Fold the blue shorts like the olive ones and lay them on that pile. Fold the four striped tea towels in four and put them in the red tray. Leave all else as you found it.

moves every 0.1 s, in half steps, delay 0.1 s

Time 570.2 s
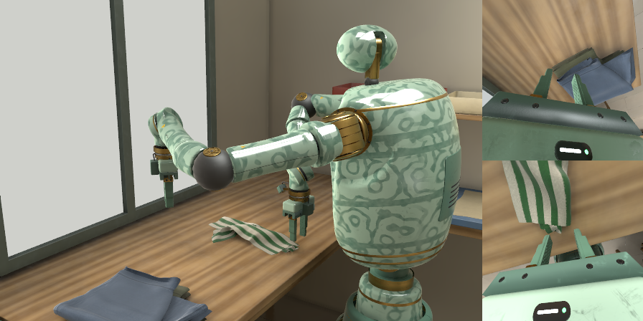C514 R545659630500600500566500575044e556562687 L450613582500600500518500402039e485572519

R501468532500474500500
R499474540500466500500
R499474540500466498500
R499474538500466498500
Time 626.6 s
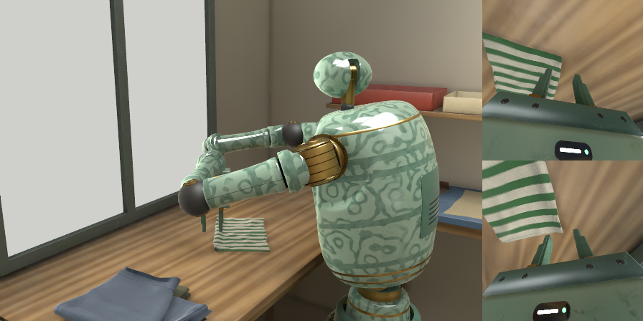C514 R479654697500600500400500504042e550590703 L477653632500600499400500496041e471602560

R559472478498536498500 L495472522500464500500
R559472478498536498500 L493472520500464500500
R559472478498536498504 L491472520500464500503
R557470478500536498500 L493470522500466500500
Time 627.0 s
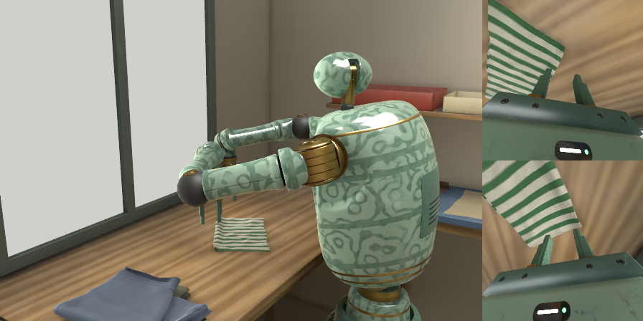C514 R490649693500600500404500530042e559585713 L475647637501600499404500471042e470596564

R557470478500536498503 L493470522500464502500
R557472478498536498500 L493472520500464502500
R557472480498536498500 L495472520500466500504
R557470478500536498500 L495472520500464500500
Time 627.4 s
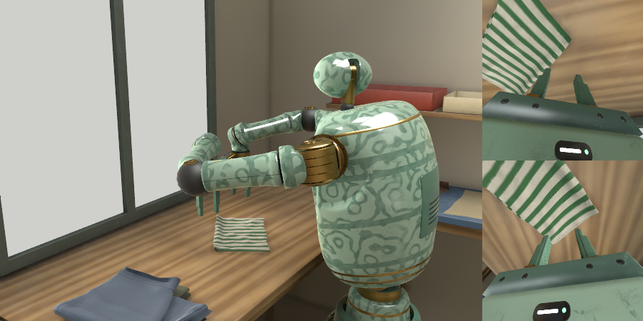C514 R502643688500600500415500553048e567579719 L473641641500600499415500447045e470591569

R555474476500536498504 L495474522500464500500
R539484475500536498500 L501482524500466500500
R521494471498536498500 L509492528500466502504
R511498468498536500500 L515498531500464502500
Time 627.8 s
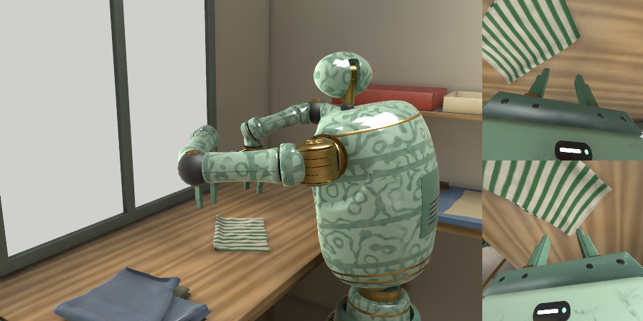C514 R512638683500600500432500573052e572572722 L473636646501600499432500427049e470586574

R509498468500536500503 L515500531500464500500
R509498468500536500500 L515498529502466500500
R509498468500536498500 L515498529502466500503
R509498468500534498500 L515500529500464500500
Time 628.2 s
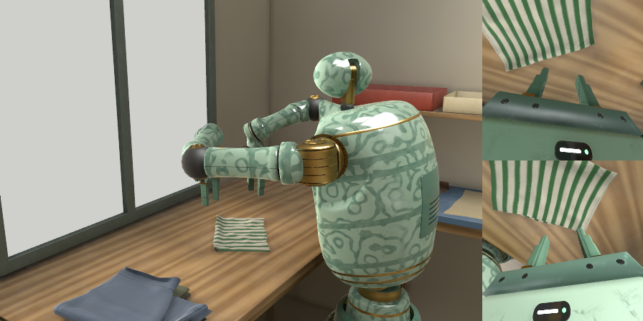C514 R514638677500600500454500589055e570569721 L476636653500600500453500412053e472583580

R509498470500534500504 L515500531500464500500
R511500470500534500500 L515498531500466502500
R511498468498536500500 L515498529500466502504
R511498468498536500500 L515498529500464500500
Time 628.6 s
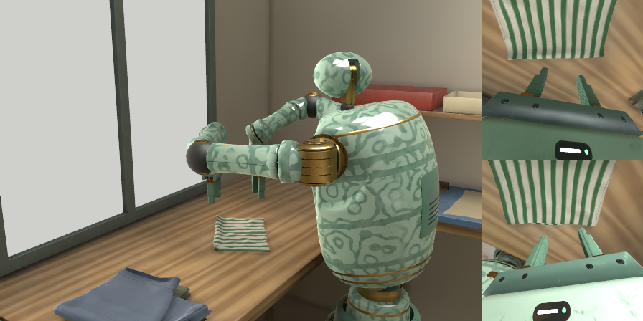C514 R516638670500600500478500598059e567566718 L479636659500600500477500403056e475582587

R509500470500534500500 L513498528500466500500
R505500482500520500500 L509498518500480500500
R502500492500506500503
hold
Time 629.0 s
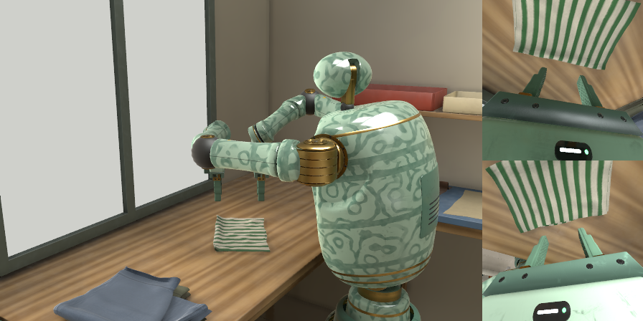C514 R517638664500600500500500600059e564563716 L481636665500600499499499400060e478580592

R500498500500500500500
hold
hold
hold
R498528496500502500500 L502528500
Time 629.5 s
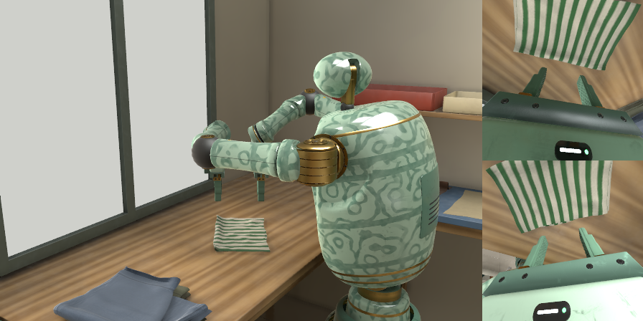C514 R517638664500600500500500600062e564563716 L481636665501600499499499400060e478580592

R494558494 L504558498500502500500
R492574494500504500500 L504574498500504500500
R492572494500504500500 L504572498502504500500
R494572492500504500500 L506572498502504502500
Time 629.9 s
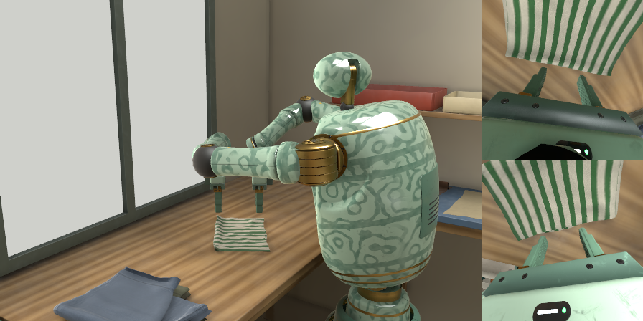C514 R516650664501600500503500600062e562569715 L481648665501600499498499400060e478586592

R492566492500504502500 L504566496500504502500
R496540496 L502540498
R500514498
L502498500
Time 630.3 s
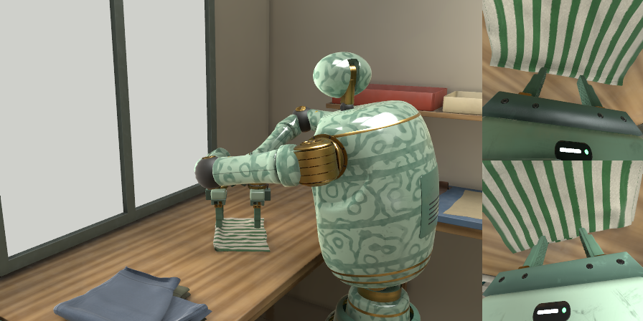C514 R514661663500600500505500600062e559578713 L482659664500600499496499400060e480595592

hold
R500502500 L500504498
R500522500 L500524498
R500544500 L500546498
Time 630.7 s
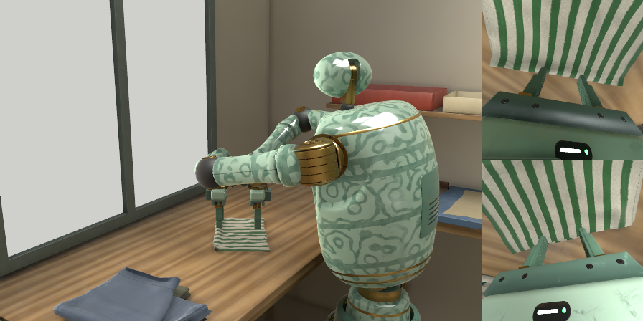C514 R514662662500600500505500600062e559579713 L482660664500600500495500400060e480595592

R500548498 L500550498
R500538498 L500540498
R502520500 L500520498
R502510500500500500497
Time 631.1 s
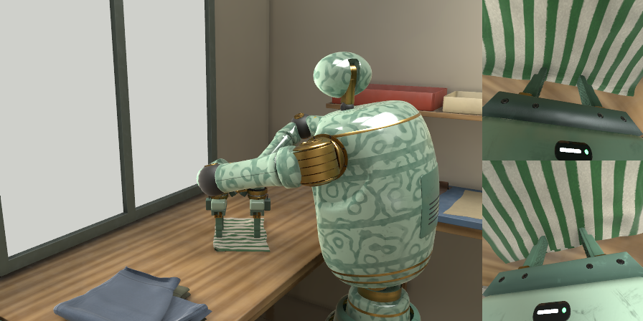C514 R514670662500600500505500600062e558585712 L482668664500600500496500400060e482600593

R502510500498500500496
R502510500498500500492 L500508498500502500493
hold
hold
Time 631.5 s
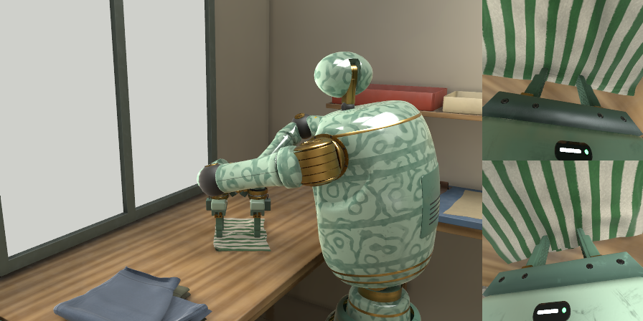C514 R514670662500600500505500600054e558585712 L482668664500600500495500400054e482600593

hold
R502510500500500500494 L500508500498498498493
hold
L500508498500500500500
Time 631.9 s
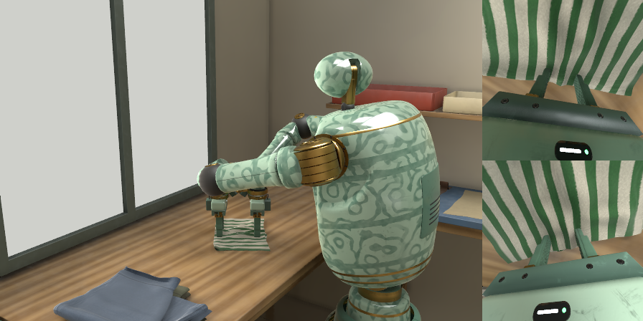C514 R514670662500600500505500600049e558585712 L482668664500600500495500400047e482600593

hold
R502510500498500498493 L500508498500500500494
hold
hold
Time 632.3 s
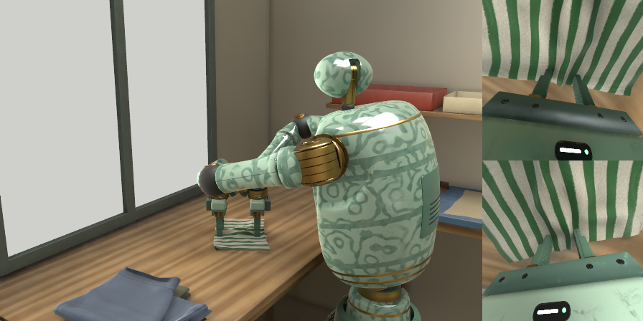C514 R514670662500600500505500600042e558585712 L482668664500600500495500400042e482600593

R502510500500500500500
R502510500500500500492 L498508500498500500493
hold
hold
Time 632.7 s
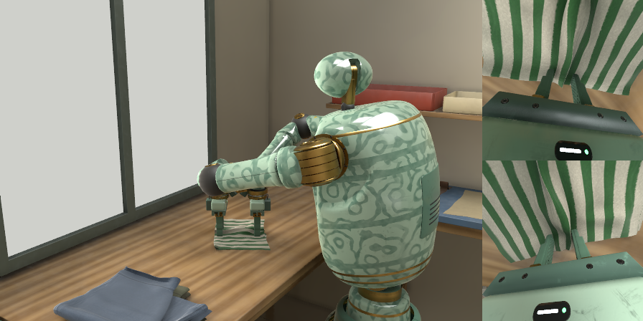C514 R514670662500600500505500600035e558585711 L482668664500600500495500400035e482600593

hold
R502510502498500500493 L500508498500500500493
hold
R502510500500500500500
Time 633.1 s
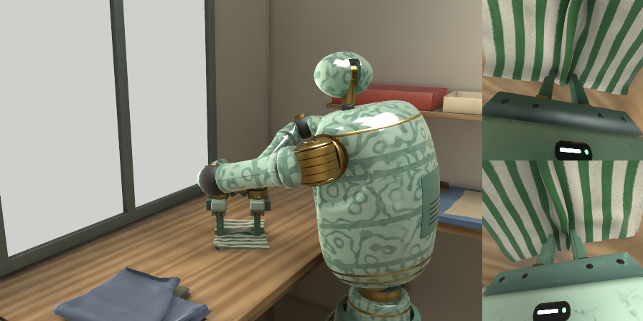C514 R514670662500600499504501600029e558585712 L482668664500600500495500400028e482600593

hold
R502510500500500500493 L500508498498500500494
hold
hold
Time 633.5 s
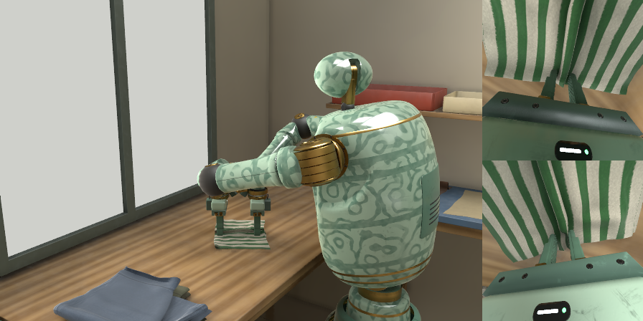C514 R514670662500600500504500600023e558585712 L482668664500600500495500400023e482600593

hold
R502510502500500498493 L498508498500500498492
hold
hold
hold
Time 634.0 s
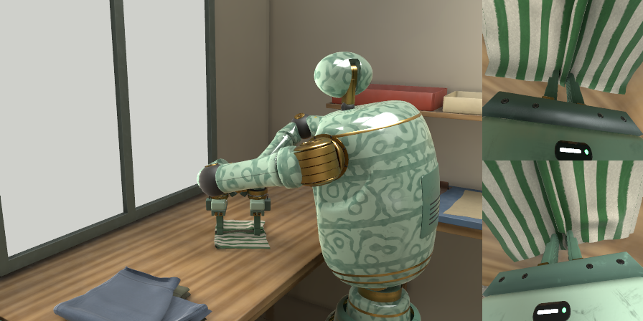C514 R514670662500600500504500600017e558585711 L482668664501600500495500400016e482601593

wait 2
R502510502500500500492 L500508498498498500492
R502510502500500500492 L500508498498498500492
R502510502500500500494 L498508498500500500494
R502510502500502500494 L498508498500500500494
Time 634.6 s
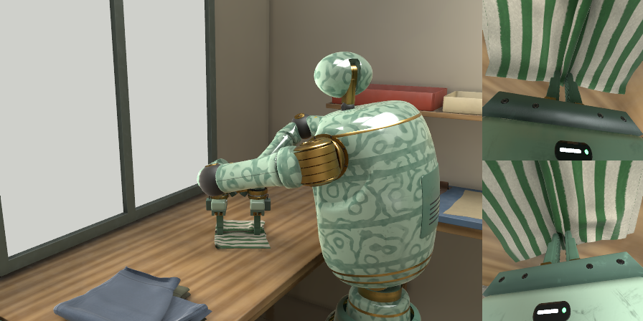C514 R514670662500600500504500600012e558585712 L482668664501600500495500400011e482600593

R502510502500502498495
R502510502500500498495
hold
L498508498498500500490
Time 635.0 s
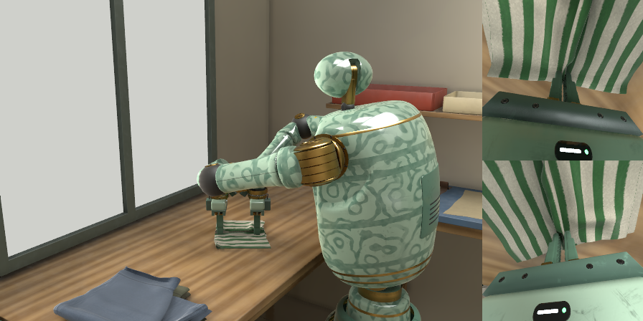C514 R514670662500600499504501600009e558585712 L482668664500600500495500400005e482600593

hold
hold
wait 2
R504504502 L498502498
R504498502 L498494498
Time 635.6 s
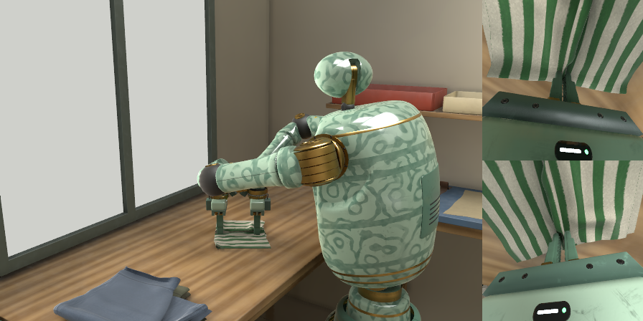C514 R514670662500600499504501600009e558585712 L482668664500600500495500400004e482600593

R504492502 L498488498
R504486502 L500482498
R504484500 L500480498
R502480500 L500478500500498500500
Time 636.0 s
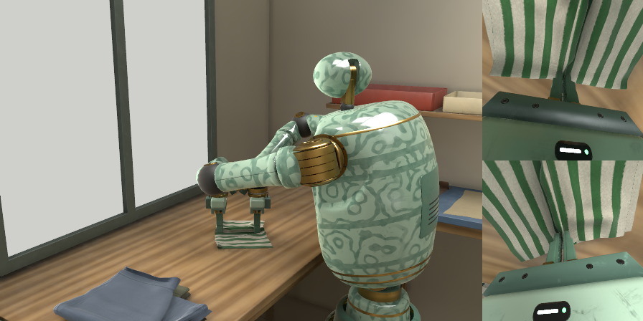C514 R514668662500600499505501600005e558583712 L482666664501600499495499400004e481599593

R502460500500498500500 L498460500
R502438500 L498438500
R502428498 L500426500
R504428500 L500424500
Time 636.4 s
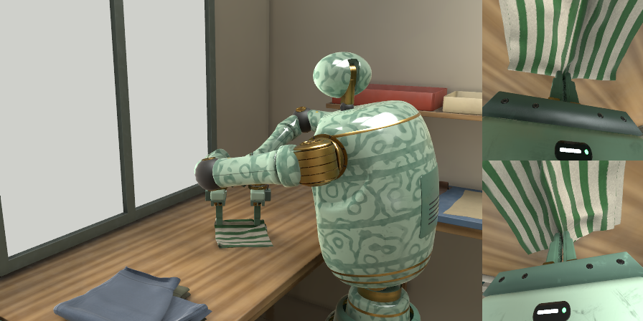C514 R514659663499600499504501600005e559577713 L482658664501600500496500400003e479595592

R508426502500498498500 L504422496500496500500
R512422502500494498500 L508420494500494502500
R514422500502492498500 L510420492500492502500
R514422500500492498500 L512420494500492500500
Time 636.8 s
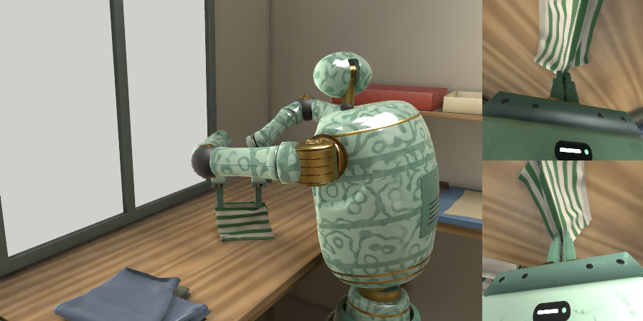C514 R515643663499600499502501600005e562567714 L483642663500600500498500400003e477585591

R514422502500492498500 L510420494500492500500
R514426502500492498500 L510424494498492500500
R510454500 L506452494
L502480496
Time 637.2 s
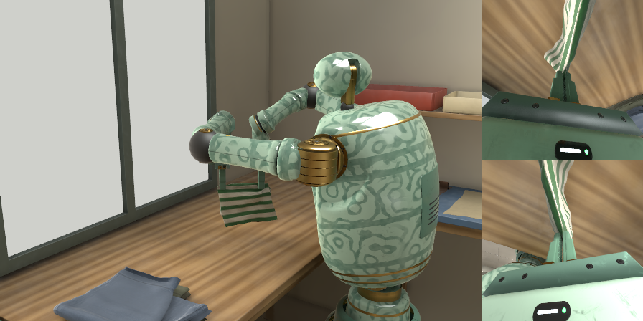C514 R518627663500600499496501600005e566556715 L485626662500600500504500400003e476574590

hold
L498500500
hold
hold
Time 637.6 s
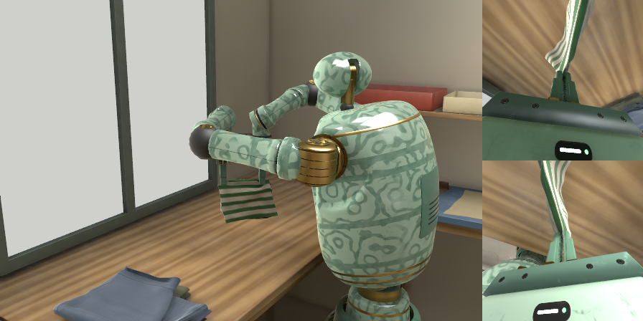C514 R518625663500600499495501600005e567555715 L486624662501600499505499400003e476572590

R502498500 L498496498
R502488500e504480494 L498486498e504484496
R502474500e508464490 L500470498502500502500e510472496
R504460498502500502500e512452486 L500456498e516462495
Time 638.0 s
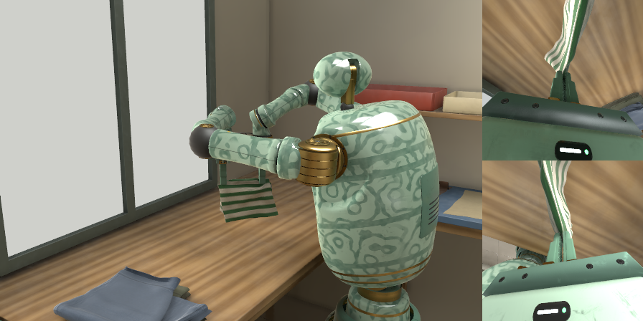C514 R518624663500600499495501600005e567553714 L486623662501600499505499400003e477571590

R504450498e514448486 L500448498e518456497
R502448498e514448488 L500444500e518454499
R502454500e512454488 L498450500500500502500e516460499
R502462500e510462490 L498460500e516466499
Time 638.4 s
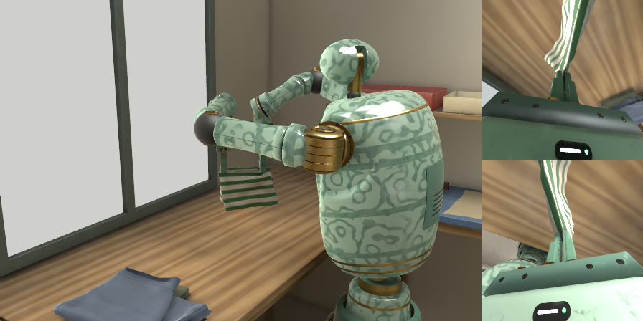C514 R518613663499600500495500600005e570542711 L486612662500600500504500400003e480562589

R502460500e508460490 L498460498e516464499
R502460500e508458490 L498458498e516462499
R502460500e508460490 L498458500e516464501
R500466500e506464492 L498462500e516468501
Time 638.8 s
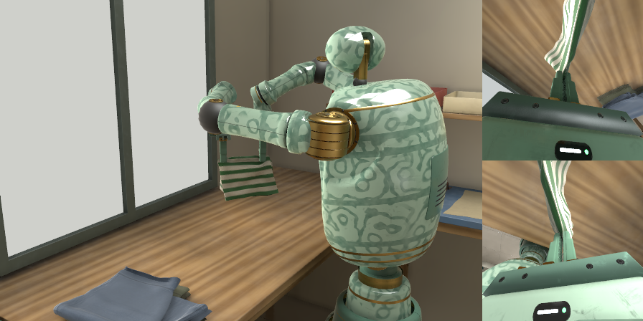C514 R518604663499600500495500600005e572533709 L486603661500600500504500400003e484554589

R500464500e506462490 L498462500e516466501
R502460500e506460490 L498458500e516464501
R502460500e506462492 L498458498e516464501
R502464500500500498500e506464492 L498462498e516468501
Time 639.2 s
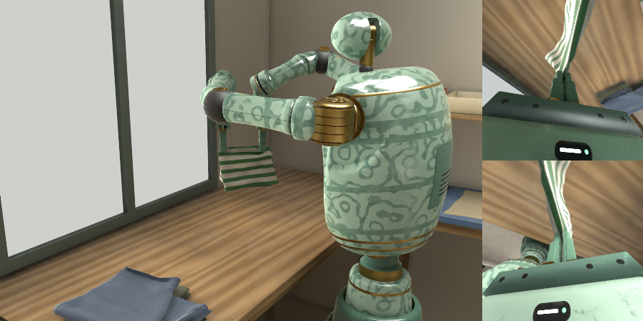C514 R518595663499600500495500600005e574524707 L486594662500600500504500400003e487546589

R500470500e504466492 L498468500500500500500e516472503
R500484500e502478494 L498482500e512484504
Le506496504
hold
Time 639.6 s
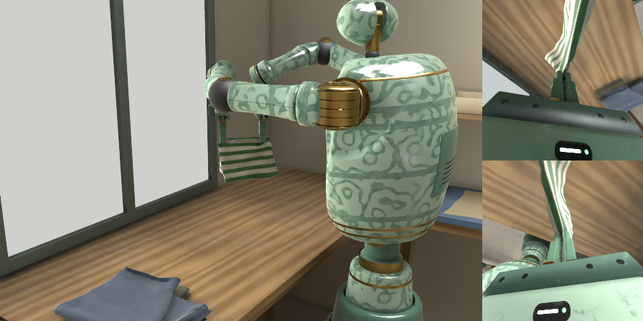C514 R518589663500600500495500600005e574517706 L486587662500600500504500400003e490540590

R500502502 L496500500
hold
hold
hold
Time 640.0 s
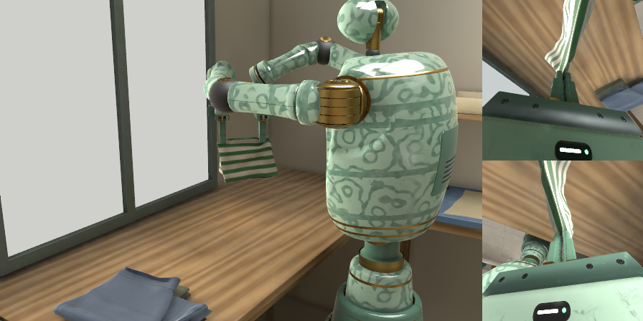C514 R518589663500600500495500600005e574517706 L486588662501600500504500400003e491541590

hold
hold
hold
hold
hold
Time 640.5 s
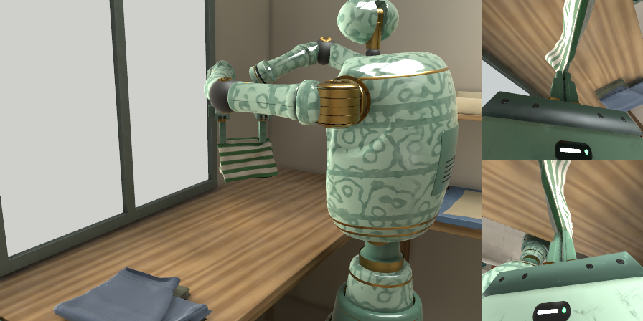C514 R518589663500600500495500600005e574517706 L486588662501600500504500400003e491541590

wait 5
R508470498504492500500 L508468486504490502500
R514440494508484502500 L517438473508480504500
R518426489510478504500 L523422467510478506500
R518426491512478504500 L525422467510478504500
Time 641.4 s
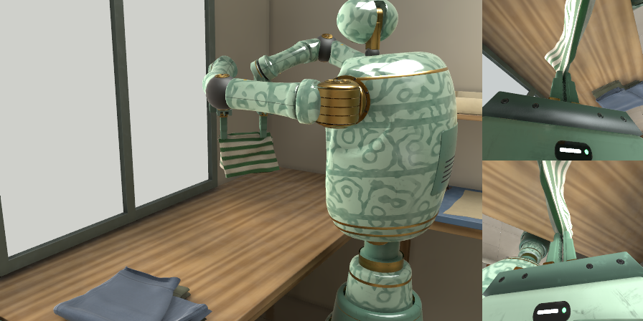C514 R519583663499600502489498599005e576513705 L487582660499600503511503401003e488537586

R516428495510478502500 L523424469508478502500
R514428496510478502500 L523424469508476502500
R514426494512478504500 L525422469510476504500
R516426491512480504500 L525422467510478504500
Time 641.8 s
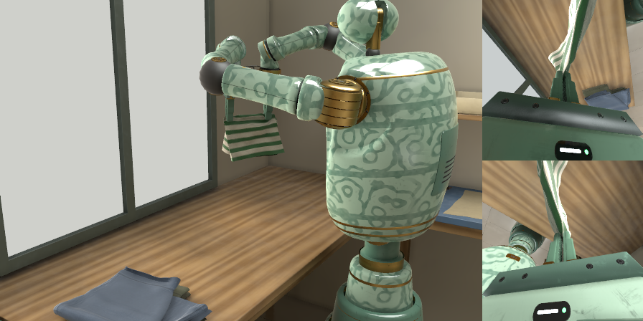C514 R522568661495599509473490596005e580503702 L492566653495599510527511404003e485526577

R516424491510478504500 L525422467510478504500
R514426492510478502500 L523424469510478504500
R514426494512478502500 L523424469510478504500
R514426492512480504500 L523424469510478504500
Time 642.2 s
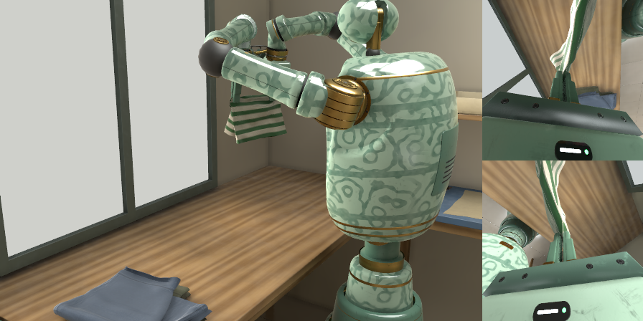C514 R525552660491598516459482589005e585495699 L497550646490598517541519411003e486513569

R514424492510480504500 L523424469510478504500
R514430492510480504500 L521428471508480504500
R510458496506486502500 L513456482504486502500
R504486500 L504484492502494500500
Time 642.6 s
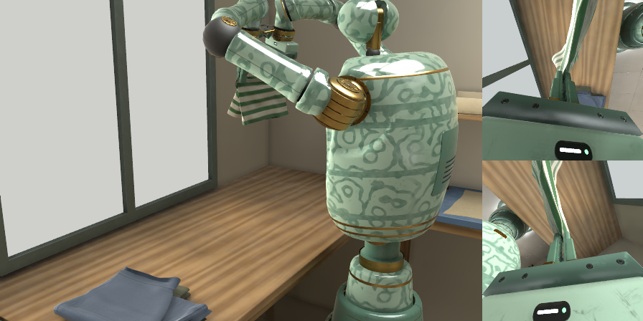C514 R528536658485597521446474580005e590487695 L502534640484596522554527420003e490502561

hold
hold
hold
hold
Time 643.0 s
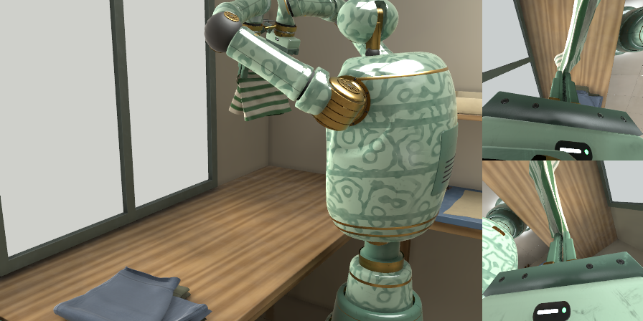C514 R528534658484596522444473579005e590487695 L502532639484596522556528422003e490500560

R502500500
hold
hold
hold
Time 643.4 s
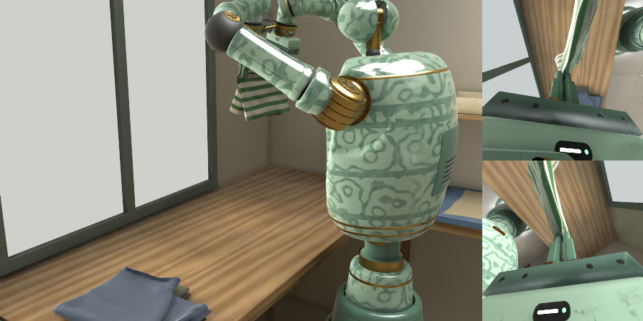C514 R528534658484596522444473579005e590486695 L502532639484596522556528422003e490500560

hold
hold
hold
hold
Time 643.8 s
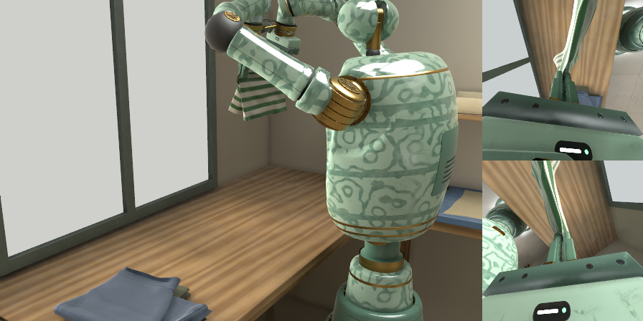C514 R528534658484596522444473579005e590486695 L502532639484596522556528422003e490500560

hold
hold
hold
hold
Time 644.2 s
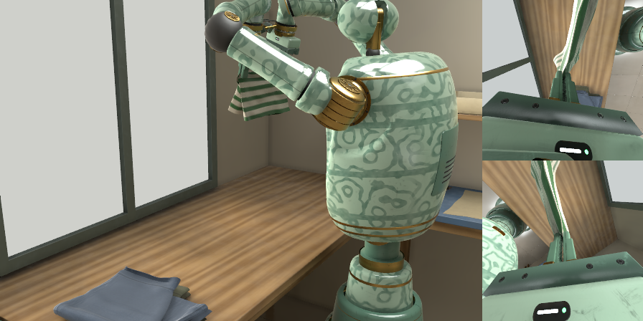C514 R528534658484596522444473579005e590486695 L502532639484596522556528422003e490500560

hold
hold
hold
hold
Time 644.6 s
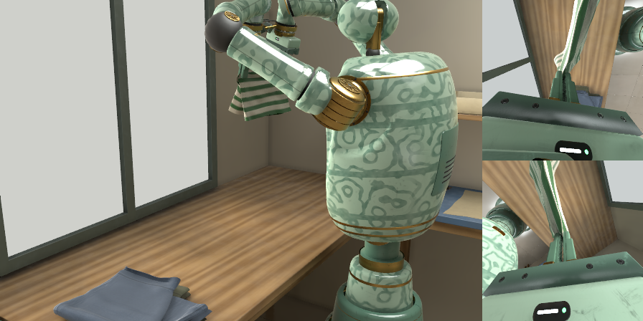C514 R528534658484596522444473579005e590486695 L502532639484596522556528422003e490500560

hold
hold
hold
hold
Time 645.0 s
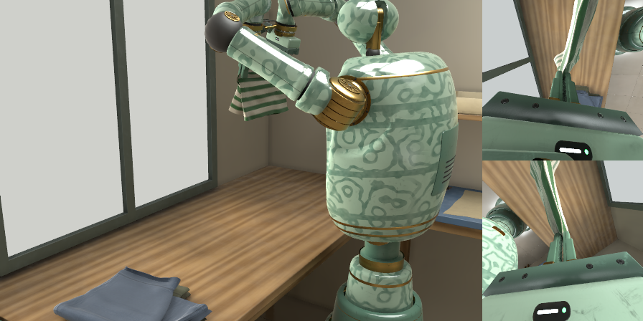C514 R528534658484596522444473579005e590486695 L502532639484596522556528422003e490500560

hold
hold
hold
B500499498
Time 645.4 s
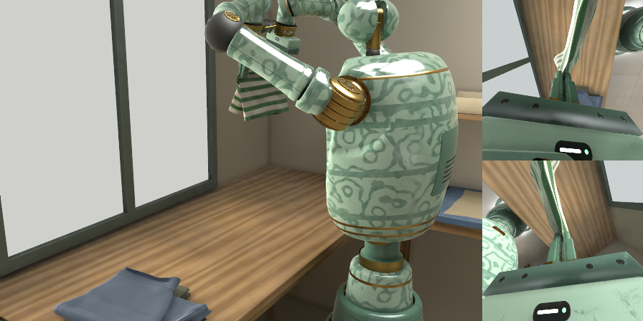C514 R528534658484596522444473579005e590486695 L502532639484596522556528422003e490500560

B501497490
B502493476
B503489461
B504486449
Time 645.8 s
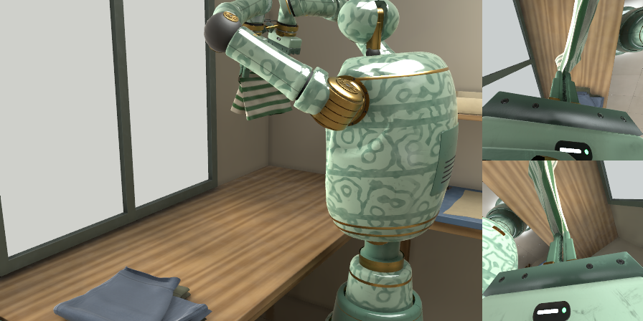C514 R531534661485596523447473580005e594486696 L504532643485596523554528420003e490500565

B504483439
B505480432
B505479427
B505478423
